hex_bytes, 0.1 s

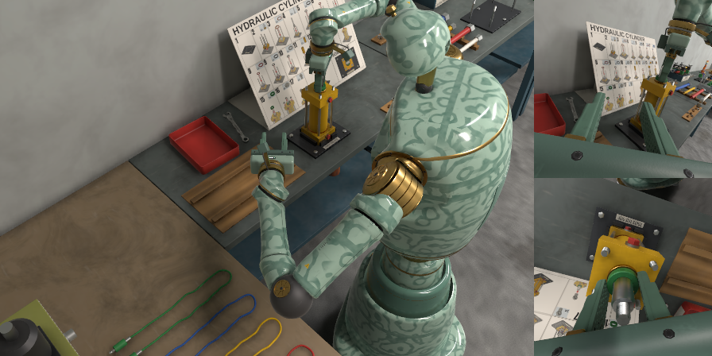R 124 1054 1368, -1 100 0, -30 0 -96, 36. L -18 1035 1112, 5 3 100, 100 0 -5, 44. Base. Camera 1271, -3 73 68, 100 4 0

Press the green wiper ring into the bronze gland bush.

800800800800800800FFB80080080080080080099F800800800
